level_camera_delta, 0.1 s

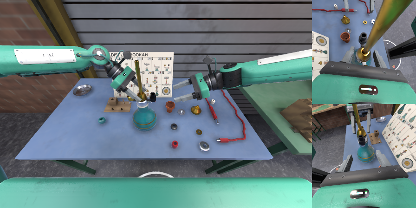R 91 311 343, -89 45 4, 5 1 100, 75. L -68 322 349, 68 70 -19, -26 0 -96, 60. Base. Head 0 48. Camera 543, 0 75 67, 100 0 0

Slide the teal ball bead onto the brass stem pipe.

R500500500 L498498500500500500500 B500500500
